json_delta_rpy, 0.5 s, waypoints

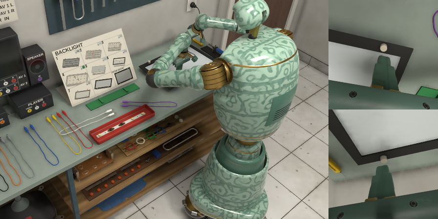R 697 -200 105, 50 2 -87, -5 100 0, 0. L 475 69 109, 3 0 -100, -6 100 0, 0. Base. Camera -691 1236 1314, 54 -50 -67, -64 -77 6

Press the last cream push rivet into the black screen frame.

{"right": {"position": {"x": 15.8, "y": 0.4, "z": -14.6}, "rotation": {"roll": 0.0, "pitch": -0.3, "yaw": 0.1}}, "left": {"position": {"x": -2.6, "y": -0.5, "z": -18.1}, "rotation": {"roll": 0.2, "pitch": 1.1, "yaw": -0.2}}}
